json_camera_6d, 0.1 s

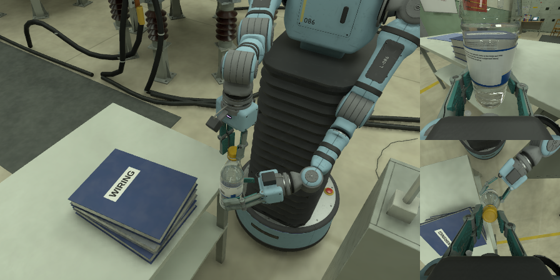R 59 22 792, 0 72 70, 71 49 -51, 30. L 54 153 918, -98 18 12, -5 -69 72, 62. Camera 804, 0 -72 -69
{"right": {"position": [0.059, 0.022, 0.792], "rotation": [0.704, -0.496, 0.508, 0.710, 0.489, -0.506], "gripper": 0.030}, "left": {"position": [0.054, 0.153, 0.918], "rotation": [-0.212, -0.697, -0.686, -0.045, -0.694, 0.719], "gripper": 0.062}}

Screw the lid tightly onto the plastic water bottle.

{"right": {"position": [0.059, 0.024, 0.794], "rotation": [0.710, -0.489, 0.507, 0.704, 0.489, -0.515], "gripper": 0.021}, "left": {"position": [0.054, 0.152, 0.918], "rotation": [-0.212, -0.698, -0.684, -0.045, -0.693, 0.720], "gripper": 0.050}}
